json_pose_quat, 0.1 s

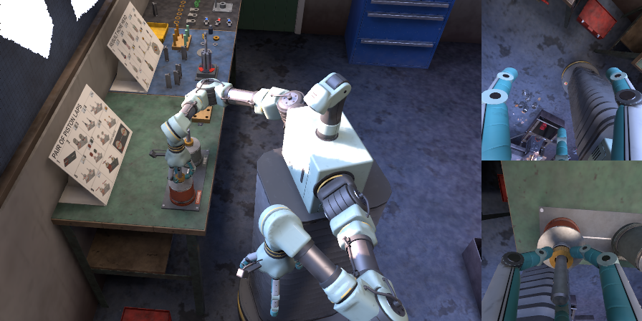R 457 -250 127, 1 2 -100, -71 -70 -2, 31, tips 0 -24 146, 20 11 145, -20 12 145. L 305 369 385, 0 0 -100, 72 -70 0, 142, tips 0 82 147, 71 -41 147, -71 -41 147. Base. Camera 533 850 1390, -19 -65 -73, -97 25 2
{"right": {"position": [0.457, -0.250, 0.127], "rotation": [0.010, -0.923, 0.385, 0.001], "gripper": 0.031, "thumb": [0.000, -0.024, 0.146], "index": [0.020, 0.011, 0.145], "middle": [-0.020, 0.012, 0.145]}, "left": {"position": [0.305, 0.369, 0.385], "rotation": [0.000, 0.921, 0.389, 0.000], "gripper": 0.142, "thumb": [0.000, 0.082, 0.147], "index": [0.071, -0.041, 0.147], "middle": [-0.071, -0.041, 0.147]}, "base": [0.000, 0.000, 0.000]}

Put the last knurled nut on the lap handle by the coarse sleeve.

{"right": {"position": [0.457, -0.251, 0.125], "rotation": [0.008, -0.770, 0.638, 0.002], "gripper": 0.016, "thumb": [0.000, -0.010, 0.140], "index": [0.002, 0.002, 0.138], "middle": [-0.003, 0.000, 0.137]}, "left": {"rotation": [-0.001, 0.921, 0.389, 0.000]}}
